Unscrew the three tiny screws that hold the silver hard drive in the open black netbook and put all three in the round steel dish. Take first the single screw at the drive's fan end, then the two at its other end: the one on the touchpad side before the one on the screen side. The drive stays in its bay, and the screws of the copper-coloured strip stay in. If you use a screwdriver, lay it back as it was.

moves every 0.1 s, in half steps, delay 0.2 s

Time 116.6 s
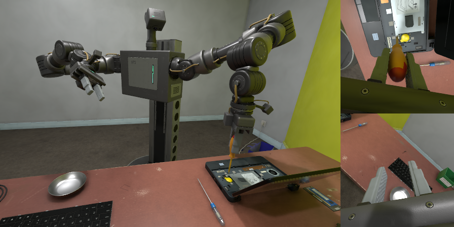C519 R442531374555546430459443429037e350514451 L557568364500600501480501402025e593471405

L499500497498616499500
L498500499497614501500
L500500500497614501500
L498500499497616501500
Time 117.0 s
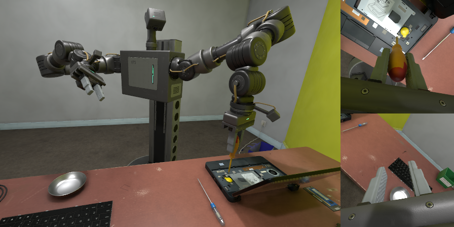C519 R442531374555546430459443429037e350514451 L557568364500600501416501446025e591468405

L498500499499616502500e488482500
L497500501499616502500
L499500502499614502500
L499500502497614501500
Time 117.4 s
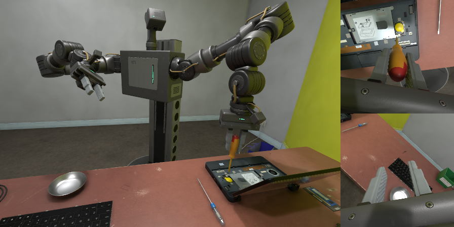C519 R442531374555546430459443429037e350514451 L557568364500600501403500523025e589465405

L500500500499614502500
L500500500500614500500
L500500500500614500500
L500500500499614502500
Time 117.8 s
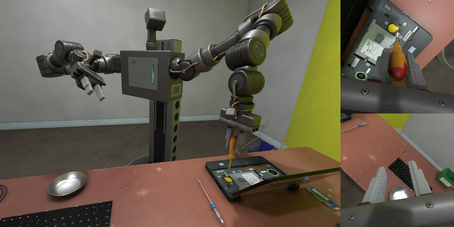C519 R442531374555546430459443429037e350514451 L557568364500600500448500585025e587462405

L502500501499616502500
L501500498499608502500
L501504498498572499500
L500506500498524499500
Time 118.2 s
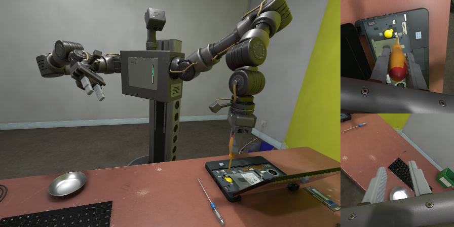C519 R442531374555546430459443429037e350514451 L557568364500600500524500597025e585460405

L498506499498462499500
L499506497500414500500
L499506497499390502500
L500506500499384502500e512514502
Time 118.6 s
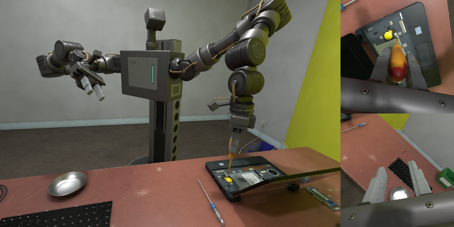C519 R442531374555546430459443429037e350514451 L557568364501600500527500596025e585460405

L500506500497384501500
L498506499500382500500
L498506499500382500500
L498506499499382502500
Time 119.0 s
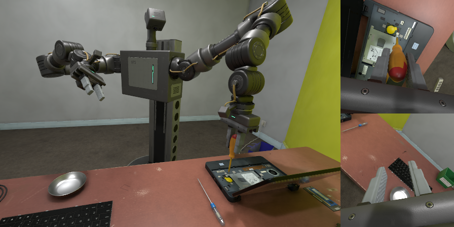C519 R442531374555546430459443429037e350514451 L557568364500600500452501588025e587462405

L500506500499382502500
L500506500499382502500
L501506498501382503500
L498506499501382503500
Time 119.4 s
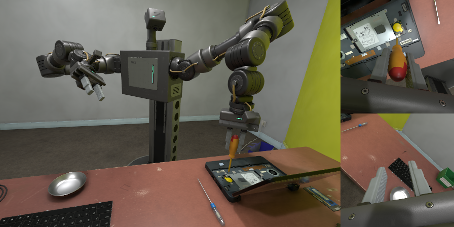C519 R442531374555546430459443429037e350514451 L557568364501600500404501526025e589465405

L498506499502382501500
L498506499500382500500
L500506500499384502500e511516501
L500506500499384502500
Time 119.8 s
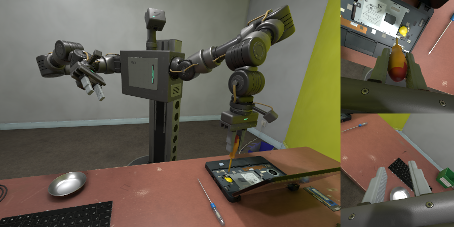C519 R442531374555546430459443429037e350514451 L557568364501600500414501449025e591468405

L500506500499384502500
L500506500499382502500
L500506500499384502500
L500506500499382502500
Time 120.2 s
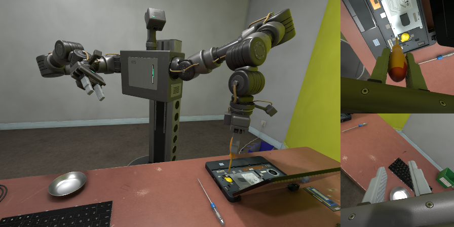C519 R442531374555546430459443429037e350514451 L557568364501600500476500403025e592470405

L500506500499382502500
L500506500499384502500
L500506500499384502500
L500506500499384502500
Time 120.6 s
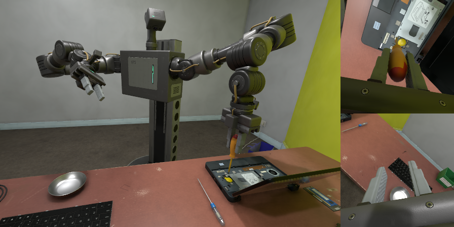C519 R442531374555546430459443429037e350514451 L557568364501600500553500415025e594473405

L500506500499384502500e508514502
L498506499499392502500
L498506499499426502500
hold
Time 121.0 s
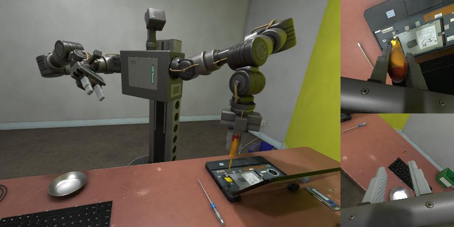C519 R442531374555546430459443429037e350514451 L557568364500600500598500478025e596476405

hold
L500506500500498500500
hold
hold
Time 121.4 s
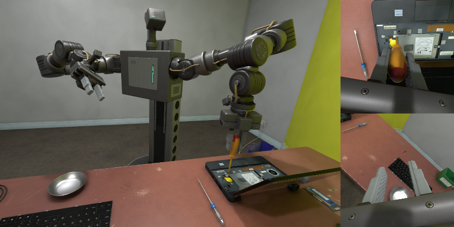C519 R442531374555546430459443429037e350514451 L557568364500600500600500500025e596477405

hold
L500492500
L501480494499498502500
L508480470500486500500
L514490443500472500500
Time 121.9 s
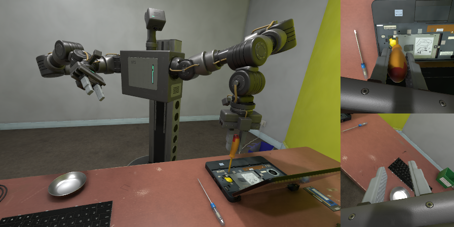C519 R442531374555546430459443429037e350514451 L557568364500600500600500501025e596476406

L518498428500466500500
L518502428500468500500
L513506452498478499500
L505510482
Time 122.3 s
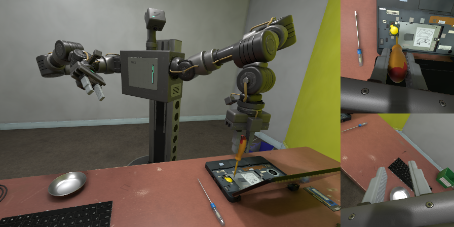C519 R442531374555546430459443429037e350514451 L559565355500600500599500516025e592475402

L501508498
hold
hold
hold
